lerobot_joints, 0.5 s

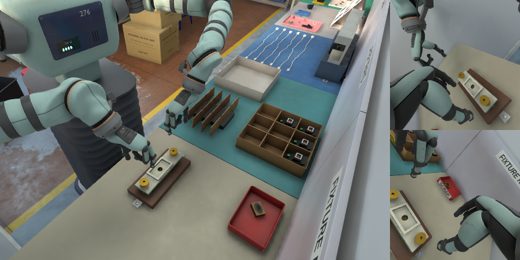R joints 68 58 -62 118 73 -81 80, 487 -117 180, 1 1 -100, 93 37 1, 37, tips 12 5 104, 12 74 105, 5 37 61. L joints 83 51 -78 98 121 -56 -17, 467 39 179, 1 0 -100, -4 100 0, 38, tips 12 -5 105, 13 -73 105, 5 -37 62. Torso joints 277. Base. Camera 817 -309 657, -45 55 -71, 75 66 3
{"right_j1.pos": 67.6, "right_j2.pos": 57.9, "right_j3.pos": -62.2, "right_j4.pos": 118.3, "right_j5.pos": 73.3, "right_j6.pos": -80.7, "right_j7.pos": 80.0, "right_grip.pos": 46, "right_thumb_x.pos": 12.0, "right_thumb_y.pos": 5.4, "right_thumb_z.pos": 104.2, "right_index_x.pos": 12.2, "right_index_y.pos": 73.6, "right_index_z.pos": 105.3, "right_middle_x.pos": 5.3, "right_middle_y.pos": 36.9, "right_middle_z.pos": 60.9, "left_j1.pos": 82.8, "left_j2.pos": 50.6, "left_j3.pos": -77.5, "left_j4.pos": 98.3, "left_j5.pos": 121.2, "left_j6.pos": -56.2, "left_j7.pos": -16.6, "left_grip.pos": 47, "left_thumb_x.pos": 12.4, "left_thumb_y.pos": -4.9, "left_thumb_z.pos": 104.7, "left_index_x.pos": 12.6, "left_index_y.pos": -73.2, "left_index_z.pos": 105.4, "left_middle_x.pos": 4.9, "left_middle_y.pos": -36.9, "left_middle_z.pos": 62.2, "t1.pos": 276.6, "forward.pos": 0.0, "left.pos": 0.0, "turn_left.pos": 0.0}

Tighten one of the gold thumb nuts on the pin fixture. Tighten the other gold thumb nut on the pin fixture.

{"right_j1.pos": 67.8, "right_j2.pos": 57.9, "right_j3.pos": -62.1, "right_j4.pos": 118.2, "right_j5.pos": 73.6, "right_j6.pos": -80.7, "right_j7.pos": 80.0, "right_grip.pos": 47, "right_thumb_x.pos": 11.9, "right_thumb_y.pos": 5.4, "right_thumb_z.pos": 104.1, "right_index_x.pos": 12.2, "right_index_y.pos": 73.9, "right_index_z.pos": 105.3, "right_middle_x.pos": 5.4, "right_middle_y.pos": 37.0, "right_middle_z.pos": 61.7, "left_j1.pos": 83.0, "left_j2.pos": 50.5, "left_j3.pos": -77.4, "left_j4.pos": 98.0, "left_j5.pos": 121.6, "left_j6.pos": -56.6, "left_j7.pos": -16.7, "left_grip.pos": 46, "left_thumb_x.pos": 12.6, "left_thumb_y.pos": -4.8, "left_thumb_z.pos": 104.7, "left_index_x.pos": 12.7, "left_index_y.pos": -73.7, "left_index_z.pos": 105.4, "left_middle_x.pos": 4.7, "left_middle_y.pos": -37.0, "left_middle_z.pos": 62.4, "t1.pos": 276.5, "forward.pos": -0.1, "left.pos": -0.1, "turn_left.pos": 0.0}
